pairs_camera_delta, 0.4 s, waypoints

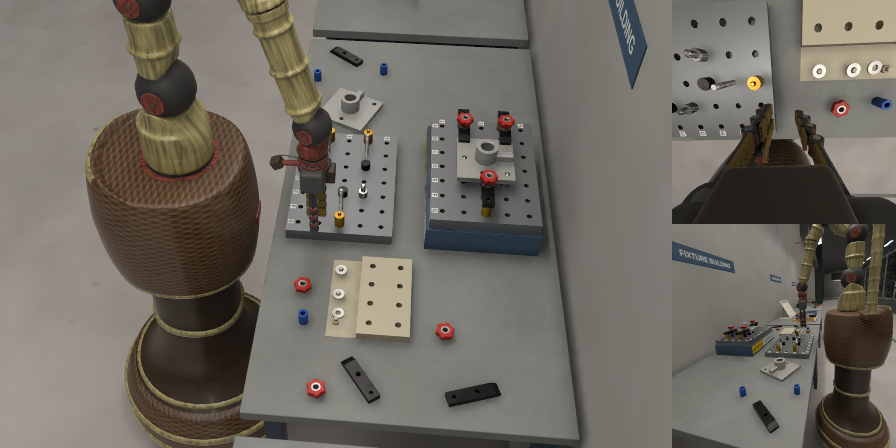R -47 -17 1787, 0 65 76, -8 75 -65, 35. Base. Camera 1427, 0 -67 -74

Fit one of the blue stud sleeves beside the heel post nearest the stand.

position x=-17 y=+135 z=-96 rotation rx=-0.9 ry=-0.1 rz=+0.1 | base forward=+0 left=+0 turn_left=+0.0
